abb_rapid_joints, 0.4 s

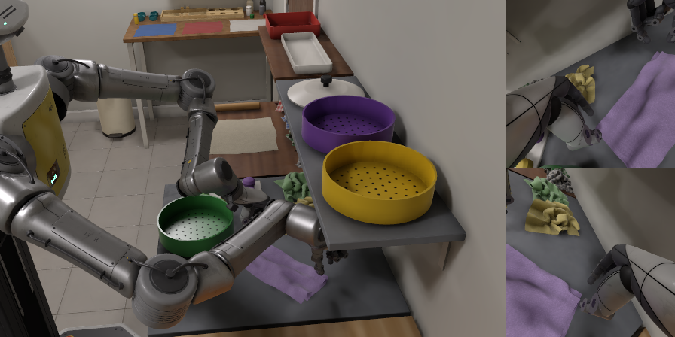R joints 56 39 -59 81 66 -50 4, 762 -138 55, 0 1 -100, 71 70 0, 16, tips 15 28 134, 17 73 135, 7 47 80, -11 43 71. L joints 73 31 -94 110 38 -92 125, 606 23 53, 0 0 -100, -92 -39 0, 16, tips 15 -28 134, 17 -73 135, 7 -47 80, -11 -44 71. Torso joints 735. Base. Camera 524 -1027 919, 6 84 -54, 100 -9 -3
T_ROB_R: MoveAbsJ [56.4,39.5,-58.7,81.1,65.7,-49.9,4.1], vmax, fine, tool0;
T_ROB_R: g_MoveTo 16.3;
T_ROB_R: Set_thumb [14.8,27.6,133.7];
T_ROB_R: Set_index [16.9,73.5,135.1];
T_ROB_R: Set_middle [6.8,46.9,79.9];
T_ROB_R: Set_ring [-10.7,43.3,71.2];
T_ROB_L: MoveAbsJ [72.7,30.7,-94.1,109.7,37.6,-91.8,125.3], vmax, fine, tool0;
T_ROB_L: g_MoveTo 16.4;
T_ROB_L: Set_thumb [14.8,-27.5,134.1];
T_ROB_L: Set_index [16.7,-73.4,135.1];
T_ROB_L: Set_middle [6.8,-46.9,80.0];
T_ROB_L: Set_ring [-10.9,-43.8,71.3];
Set_torso [734.6];
Set_base [0.0,0.0,0.0];

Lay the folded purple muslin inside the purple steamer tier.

T_ROB_R: MoveAbsJ [52.9,40.5,-56.7,87.5,52.6,-52.8,24.3], vmax, fine, tool0;
T_ROB_R: g_MoveTo 18.1;
T_ROB_R: Set_thumb [15.3,27.2,133.8];
T_ROB_R: Set_index [16.8,75.1,135.1];
T_ROB_R: Set_middle [6.8,46.8,79.9];
T_ROB_R: Set_ring [-10.7,43.3,71.3];
T_ROB_L: MoveAbsJ [73.1,35.6,-94.7,112.2,33.6,-80.5,114.7], vmax, fine, tool0;
T_ROB_L: g_MoveTo 17.9;
T_ROB_L: Set_thumb [14.7,-26.3,134.1];
T_ROB_L: Set_index [16.7,-75.0,135.1];
T_ROB_L: Set_middle [6.7,-46.8,79.6];
T_ROB_L: Set_ring [-10.9,-43.8,71.4];
Set_base [-0.2,0.0,0.0];
